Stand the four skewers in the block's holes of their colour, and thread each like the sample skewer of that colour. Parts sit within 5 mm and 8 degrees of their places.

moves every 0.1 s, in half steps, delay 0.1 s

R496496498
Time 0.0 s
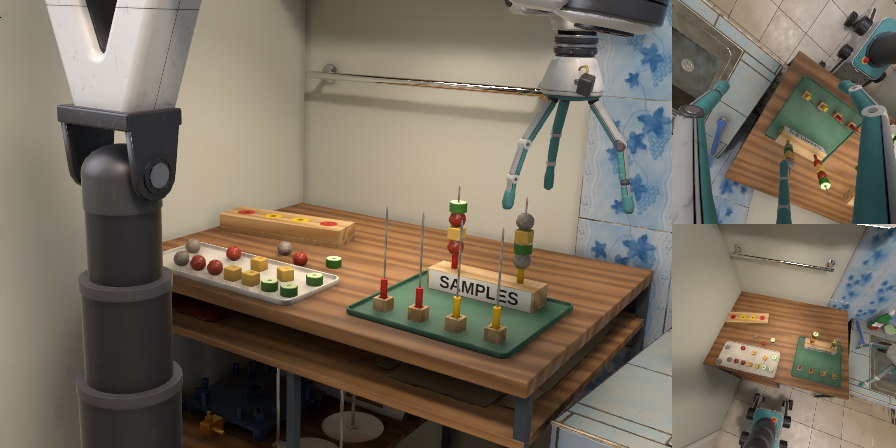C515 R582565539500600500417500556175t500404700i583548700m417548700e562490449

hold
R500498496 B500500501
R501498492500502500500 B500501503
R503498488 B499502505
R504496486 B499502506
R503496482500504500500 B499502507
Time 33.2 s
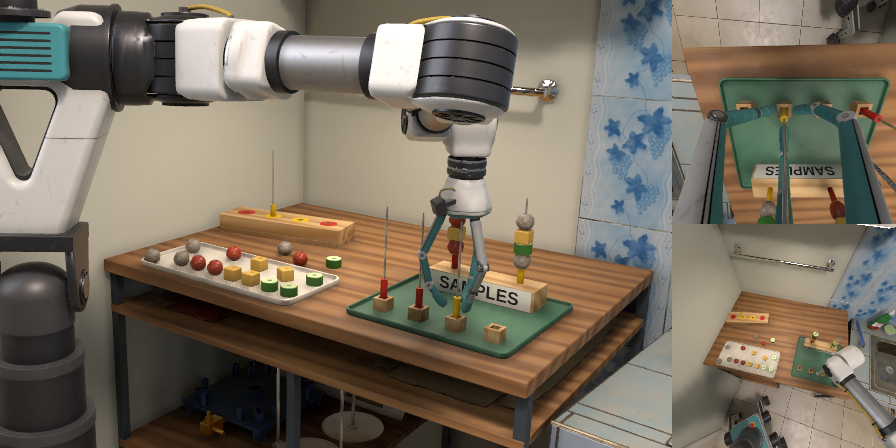C515 R549612555500600500461500592031t500478700i519511700m481511699e530514467

Rt500509500i492496500m506496501
Rt500511500i490494500m510494501
Rt500505498i494497498m506497498
Rt500502500i499499500m502499500
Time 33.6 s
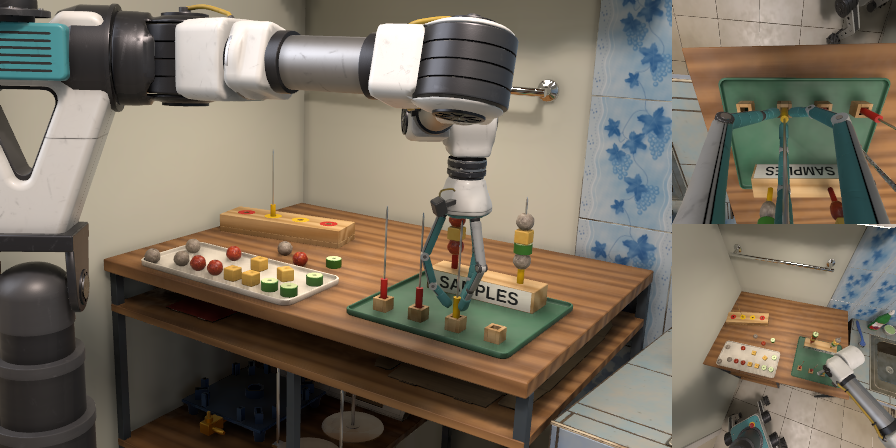C515 R549612555500600500461500592013t500488700i511506700m488506700e530514467

Rt500501500i499499500m502499500
Rt500506499i493496498m508496498
Rt500509497i488493496m512493496
Rt500501499i498499499m502499499
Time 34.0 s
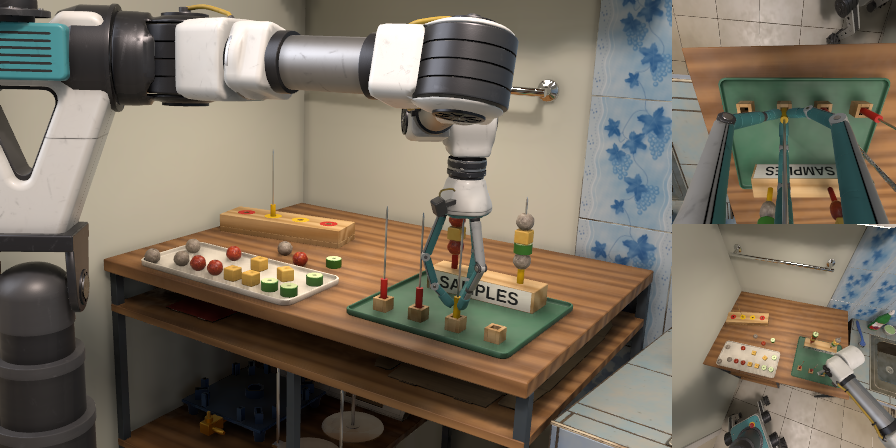C515 R549612555500600500461500592008t500490699i509505699m491505699e530514467

Rt500504499i494497498m507496498
Rt500507498i490495496m510494496
hold
hold
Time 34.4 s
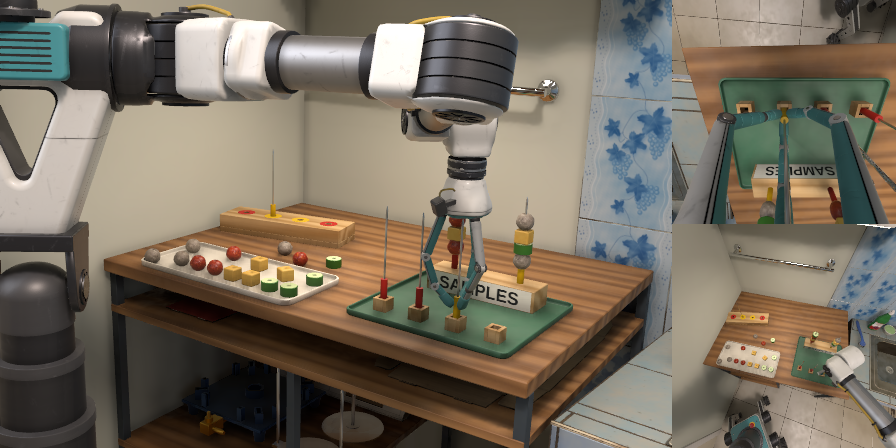C515 R549612555500600500461500592007t500490699i509505699m491505699e530514467

R497480501
R497458501
R497428501m510495496e495494491
R497406503e495494491
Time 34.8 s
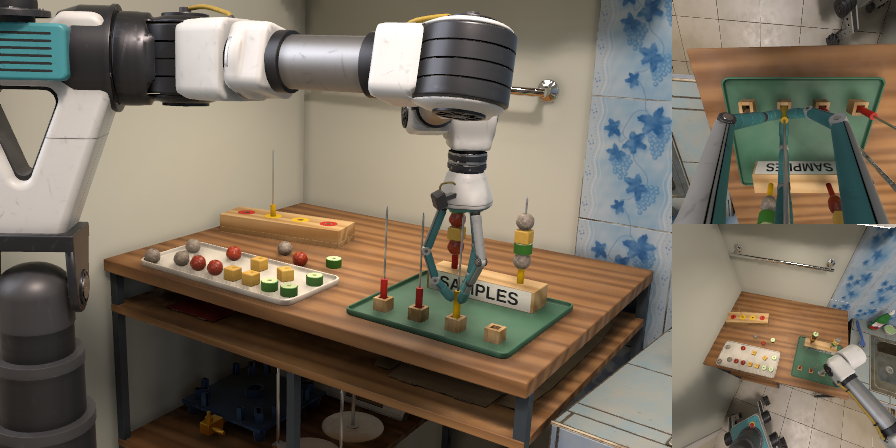C515 R549606555500600500461500592007t500490699i509505699m491505699e530513466

R496388516e502496505
R496380531e513492525
R491386557498498499500e529496551
R486398581e540500575
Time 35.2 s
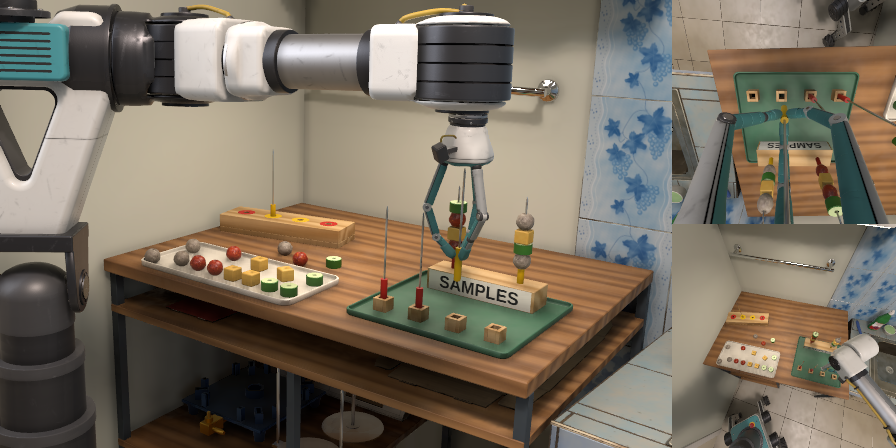C515 R549587559500600500461500592007t500491699i509505699m491505699e531512468

R475420600499496502500
R467440614499496502500
R458460621500494500500
R451472623500494500500
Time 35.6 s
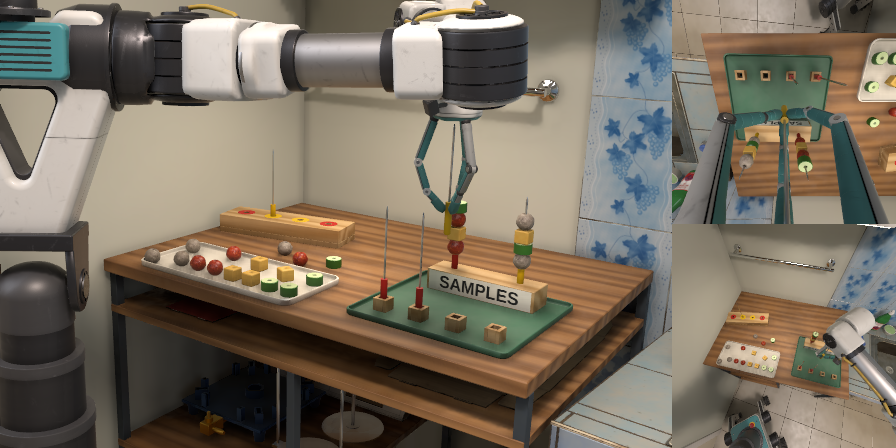C515 R545576578500600500458500591007t500491699i509505699m491505699e539512486

R445484622500494500500e529510627
R441490621500494500500e521514630
R437498619501494498500
R434502617501494498500
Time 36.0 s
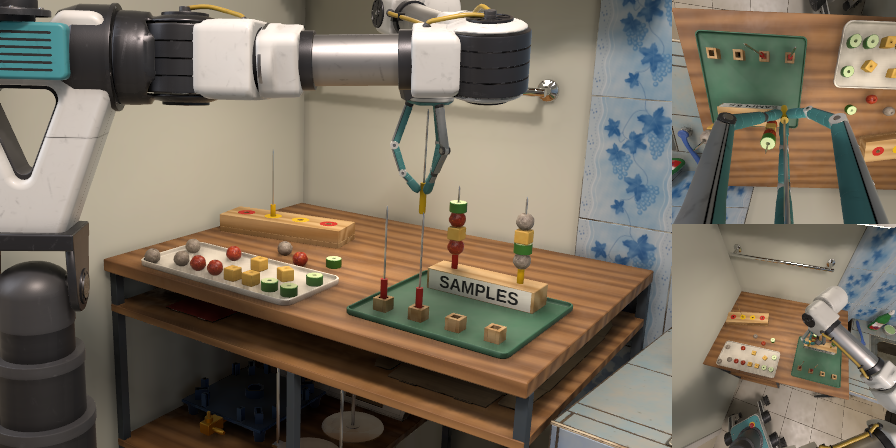C515 R536574599500600499455501589007t500491699i509505699m491505699e544513509

R430504616502494501500
R429506613502494501500
R428508611502492501500
R428510611503492499500
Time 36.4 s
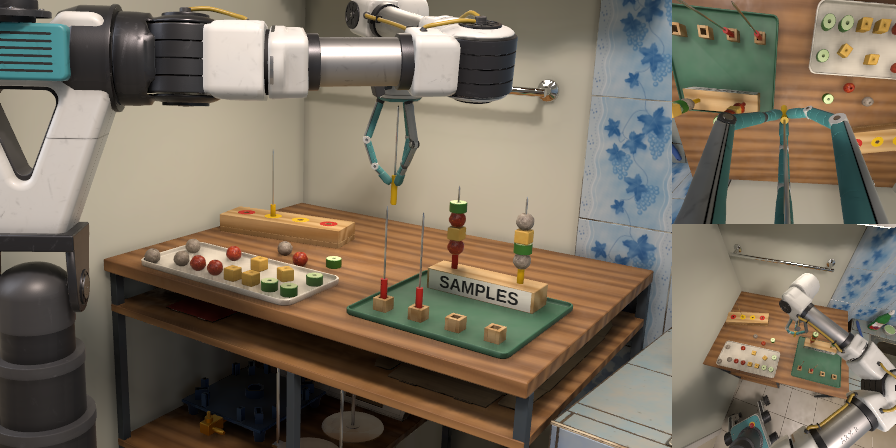C515 R524575619500600499452501588007t500491699i509505699m491505699e543515531

R426510610503492499500e472510618
R424512609503494499500e464510617
R423510611503494499500
R424512609502494501500
